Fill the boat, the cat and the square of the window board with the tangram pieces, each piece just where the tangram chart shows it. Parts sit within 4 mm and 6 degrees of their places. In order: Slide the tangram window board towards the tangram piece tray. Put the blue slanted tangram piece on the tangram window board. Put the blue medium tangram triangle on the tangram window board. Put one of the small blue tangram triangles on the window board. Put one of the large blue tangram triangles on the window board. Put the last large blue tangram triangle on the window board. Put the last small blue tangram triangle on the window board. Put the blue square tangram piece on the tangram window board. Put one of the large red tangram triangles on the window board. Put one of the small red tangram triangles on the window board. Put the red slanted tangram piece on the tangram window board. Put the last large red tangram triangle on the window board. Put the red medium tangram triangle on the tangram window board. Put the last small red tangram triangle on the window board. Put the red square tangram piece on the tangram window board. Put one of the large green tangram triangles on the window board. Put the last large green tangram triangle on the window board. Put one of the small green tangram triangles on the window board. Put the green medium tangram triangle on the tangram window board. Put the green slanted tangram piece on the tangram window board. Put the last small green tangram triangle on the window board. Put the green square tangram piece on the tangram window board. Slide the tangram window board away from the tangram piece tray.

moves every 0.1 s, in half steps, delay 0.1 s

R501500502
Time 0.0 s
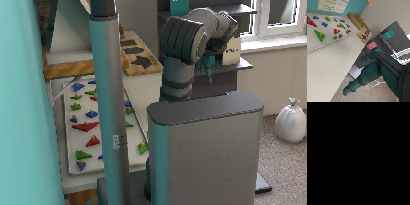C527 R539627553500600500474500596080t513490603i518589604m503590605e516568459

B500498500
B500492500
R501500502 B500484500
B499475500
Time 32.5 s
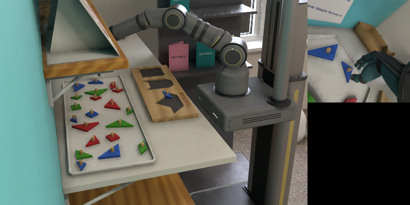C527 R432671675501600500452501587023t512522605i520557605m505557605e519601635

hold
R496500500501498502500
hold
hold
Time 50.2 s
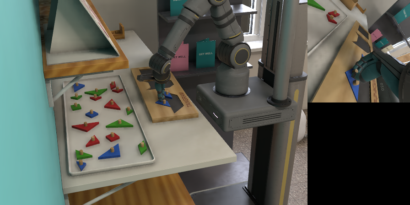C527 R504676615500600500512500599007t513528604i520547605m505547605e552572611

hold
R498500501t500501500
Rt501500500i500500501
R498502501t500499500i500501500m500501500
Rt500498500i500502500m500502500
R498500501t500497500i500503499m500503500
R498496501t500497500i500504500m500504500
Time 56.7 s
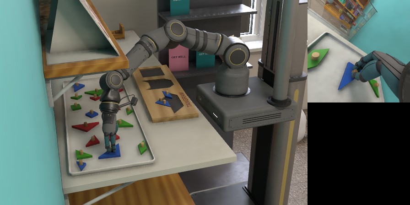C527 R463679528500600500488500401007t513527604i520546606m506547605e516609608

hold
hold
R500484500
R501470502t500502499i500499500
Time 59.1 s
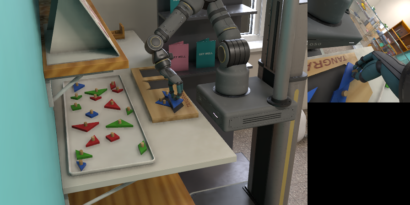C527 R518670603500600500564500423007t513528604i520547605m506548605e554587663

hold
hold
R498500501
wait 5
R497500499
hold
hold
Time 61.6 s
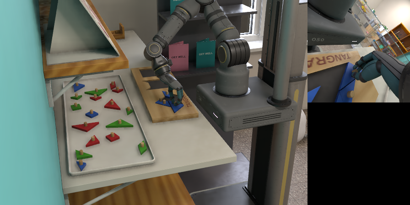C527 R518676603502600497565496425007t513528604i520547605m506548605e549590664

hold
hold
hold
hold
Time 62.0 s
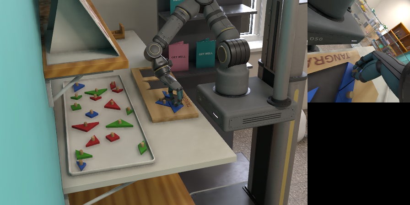C527 R518676602502600497565496424007t513528604i520547605m506548605e549590664

hold
R498502501t501501500
Rt500501500m500499500
Rt500499500i500501500m500501500
Rt500498500i500502500m500502500
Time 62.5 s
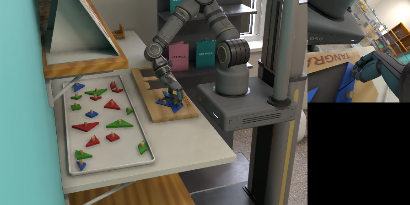C527 R518676602502600497565496424008t513527604i520548605m506548605e549590664

Rt500497500i500503500m500503500
R499498498t500497500i500504500m500504500
R500488500t500495500i500508500m500508500
R497474499t500497500
R491460500500506500500
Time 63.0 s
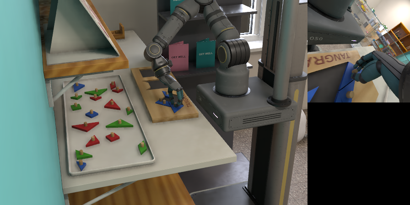C527 R518676602502600497565496424015t513524604i520552605m506553605e549590664

R480454501500514500500t500499500
R455456504499532498500
R427462506501552497500
R397472512501572497500
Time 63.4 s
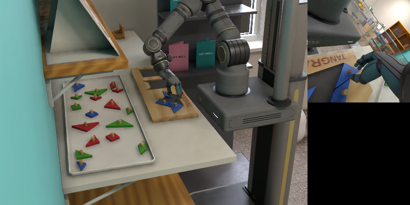C527 R514669602502600497558496418022t513522604i520557605m506557605e553588663

R375482516501586497500
R361490525499594498500
R353496531499598498500
R348498540500598500500
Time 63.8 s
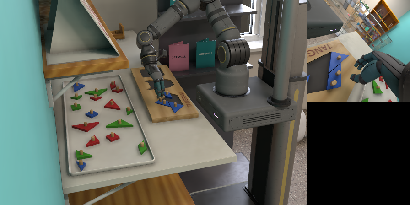C527 R499666604502600497524496403022t513522604i520557605m506557605e551587662

R347500547500600500500
R349500555501600502500
R350500562501600502500
R352500570501600502500
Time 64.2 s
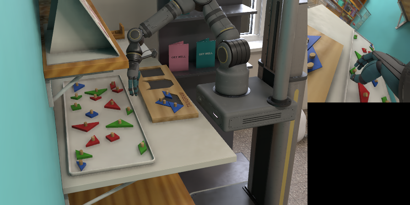C527 R473666612501600495466496406022t513522604i520557605m506557605e546588659

R352500576501600502500
R358500582502600504500
R361500590502600504500
R368500595502600504500
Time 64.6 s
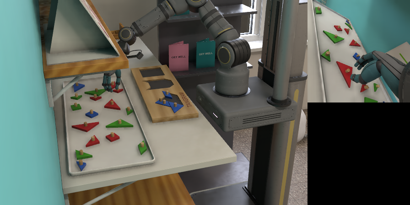C527 R451666623499600496424497436022t513522604i520557605m506557605e539588653

R374498601503600505500
R380498605503600505500
R386498609504600505500
R391500610504600505500
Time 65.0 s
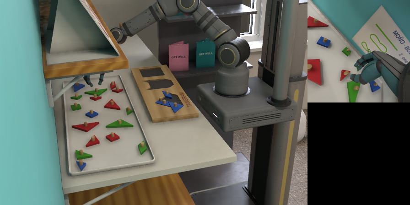C527 R432667638497600497402497483022t513522604i520557605m506557605e529591642

R398502611505600506500
R410510604507594505500
R425518592507586505500
R442524573506568504500
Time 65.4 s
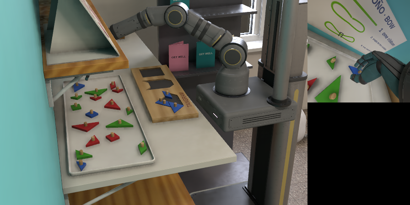C527 R417668656495600500406496534022t513522604i520557605m506557605e517604632

R459528553506552504500
R474524533504534503500
R486518518504520503500
hold
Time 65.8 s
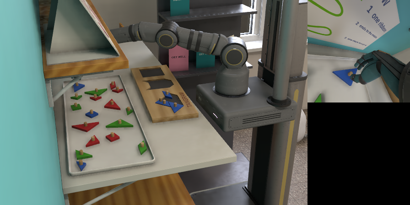C527 R411671664495600503418494557022t513522604i520557605m506557605e512618631

R497504504
hold
hold
hold
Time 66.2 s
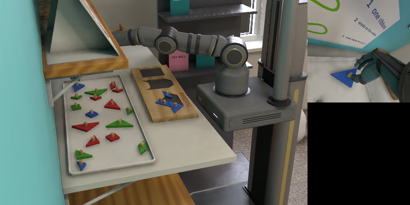C527 R410672665494600504420493560022t513522604i520557605m506557605e511622632

hold
R503512501t500505500i500496500m500495500
R504526503499502498500
R505534502m500495500
R503534501t500504500i500496500m500494500
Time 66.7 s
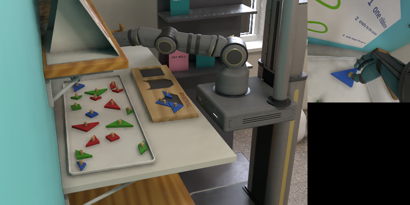C527 R410674665494600504420493560016t513525604i520554605m506554605e511622631

R502524499500500500500t500503500i500496500m500495500
R500516500t500503500i500496500m500494500
Rt500504500i500496500m500494499
Ri500496500m500494499
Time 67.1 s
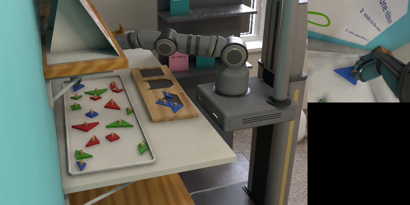C527 R410678665495600504421493560007t513529604i520550605m506547606e511624631

Rt500501500i499500500m500499500
hold
hold
R500486500t500502499
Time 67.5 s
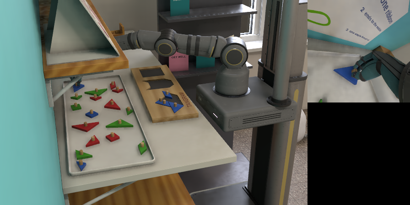C527 R410679665495600504421493560006t513528605i520550605m506546606e511624632

R501470497
R501452493500494500500
R501444484500486500500i500499499
R504446462500468500500
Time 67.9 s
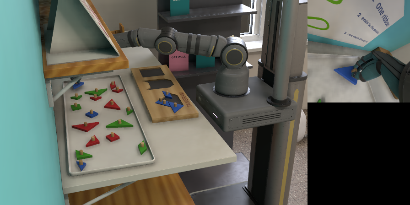C527 R410675665494600504420493560006t513529604i520550605m506546606e511622631

R508454438500450500500
R517468412500430500500i500499500
R530478392500418500500
R544488381500408500500
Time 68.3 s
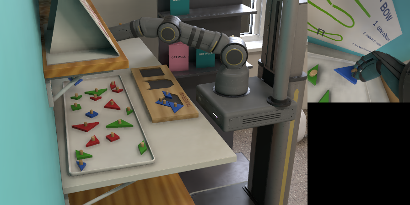C527 R412668654494600502405493532006t513529604i520550605m506546606e516607631

R556492373500404500500
R570496373500402500500m500499499
R581496374500402500500
R595496380498402501500
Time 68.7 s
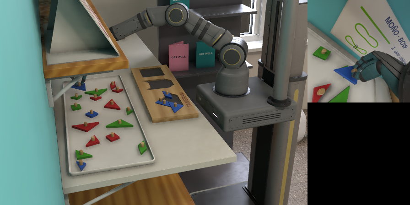C527 R422667635493600500402493482006t513529604i520550605m506546605e524596638

R607494386497402499500
R620494395497402499500
R630494406497402499500
R641496416497402499500
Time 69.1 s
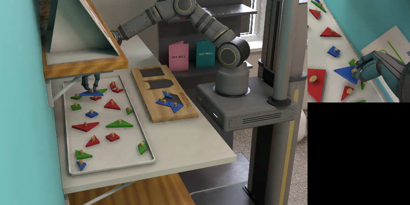C527 R436667620494600497419494442006t513529604i520550605m506546605e529593646

R649498428497402499500
R655498440499402498500e548496552
R660498454499402498500
R665498469498402496500
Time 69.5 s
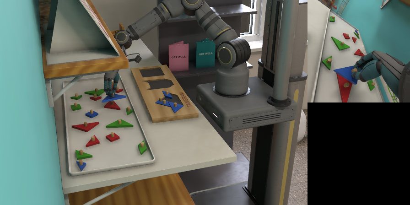C527 R459667608496600495458494409006t513529604i520550605m506546605e537590654

R667498481498402496500
R667500497498402496500
R664500509498402496500
R661502524498402496500
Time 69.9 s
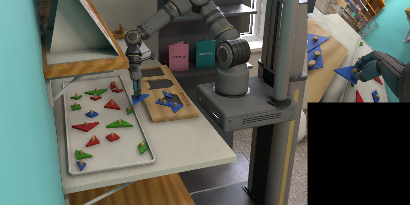C527 R487667605499600494514494401006t513529604i520550605m506546605e546589661

R653502537498404496500
R640506546501410497500
R622510550501418497500
R595512545501432497500
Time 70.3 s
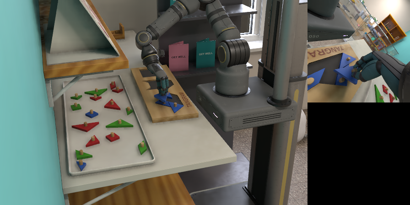C527 R507667610502600494554494416006t513529604i520550605m506546605e552588663

R569512538500448496500
R544510526500466496500
R524508517501480497500
R511504508
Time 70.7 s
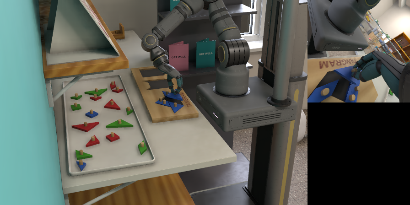C527 R518669616504600495575493434006t513529604i520550605m506546605e555587664

hold
R501500502
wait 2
R496504500500504500500
R493508499500508500500
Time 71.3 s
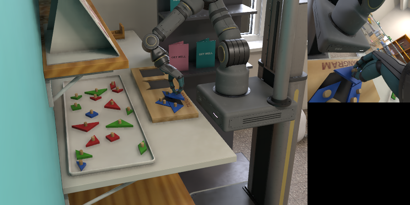C527 R519670616505600496577494436006t513529604i520550605m506546605e556587665

R495516498
R496522497
R497524499
R497522499
